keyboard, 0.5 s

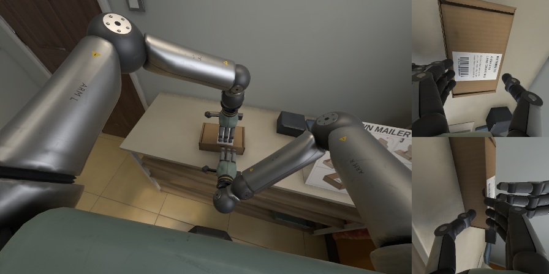R 98 583 351, 16 31 94, 5 -95 30, 17, tips 0 -17 145, 23 16 147, 0 17 147, -23 17 147. L 95 530 456, 3 97 23, 14 -23 96, 90, tips 0 51 145, 23 -57 147, 0 -56 147, -23 -56 147. Base. Head 10 52. Camera 1444, 0 79 61, 100 0 0

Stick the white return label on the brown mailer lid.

R> d91 r49 s32 z23 thumb 0 -1 -1 index 0 3 -1 middle 0 2 0 ring 0 2 -1 L> a79 r65 w25 thumb 0 0 1 index 0 4 1 middle 0 3 1 ring 0 3 1
